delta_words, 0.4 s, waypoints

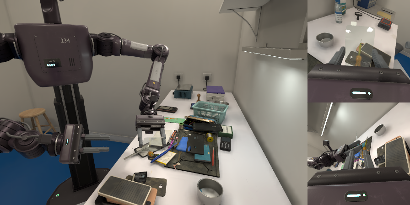R -161 287 456, 97 14 19, 4 70 -71, 24. L -14 324 509, 10 38 -92, -98 -12 -16, 72. Camera 1214, -1 32 95, 100 3 0

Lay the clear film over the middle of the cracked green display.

R right 0 L left 11 up 15 away 6 tipnear 11 cw 8 tipright 3 close 2
